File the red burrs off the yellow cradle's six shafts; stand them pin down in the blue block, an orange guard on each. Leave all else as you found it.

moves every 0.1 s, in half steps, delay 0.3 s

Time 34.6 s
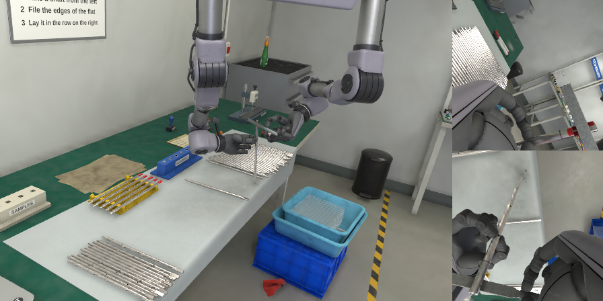C522 R543602554408494462505596472000t515535609i521553610m505545562r488543556l472540551e598546503 L542617565599490487485470406000t516462608i521446610m505455563r488457556l472460551e493548505

R508498489
R481500527
R462502554
R467502547
R494500511
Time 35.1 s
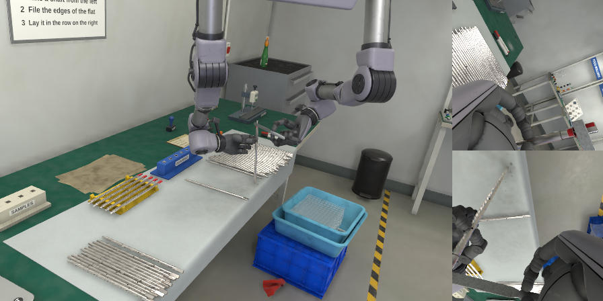C522 R549602545408494462505596472000t515535609i521553610m505545562r488543556l472540551e603543496 L542617565599490487485470406000t516462608i521446610m505455563r488457556l472460551e493548505

R524498470
R541500444
R534500447500502502500
R502506464494506513500
R475512479488510522500
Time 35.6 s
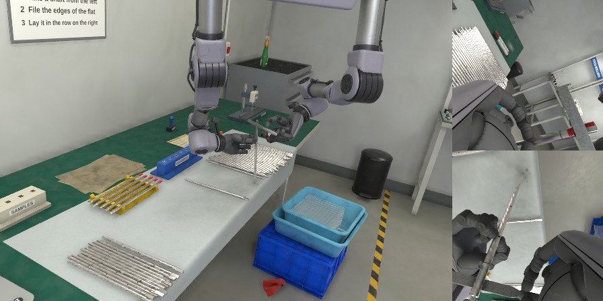C522 R545602550408494462505596472000t515535609i521553610m505545562r488543556l472540551e599545500 L542617565599490487485470406000t516462608i521446610m505455563r488457556l472460551e493548505

R481514493488514522500
R504510501493514517500
R505508519497510508500
R484504542
R469500557500500500500
